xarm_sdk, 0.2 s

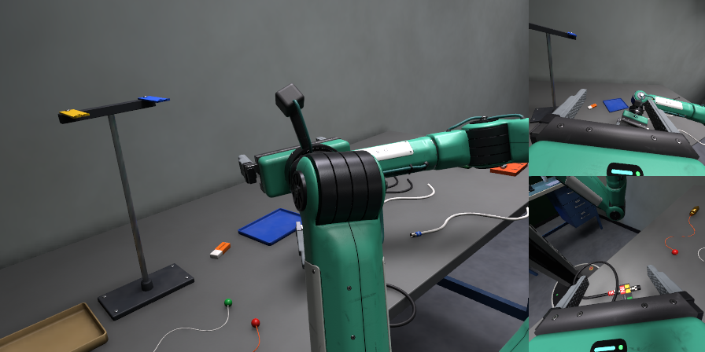R 520 211 926, -68 48 -55, 58 81 -1, 110. L 483 346 1177, 92 -39 -10, -38 -92 8, 110. Camera 17 700 1351, 78 -53 -33, -58 -81 -9
right.set_servo_cartesian([520.3, 210.6, 926.5, -178.5, -56.9, 143.0])
right.set_gripper_position(850)
left.set_servo_cartesian([483.2, 346.4, 1176.7, 141.1, -82.7, 16.2])
left.set_gripper_position(850)

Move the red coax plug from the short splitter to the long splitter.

right.set_servo_cartesian([541.5, 204.4, 916.8, -178.9, -51.5, 145.1])
left.set_servo_cartesian([483.4, 346.7, 1176.7, 141.5, -82.7, 15.8])
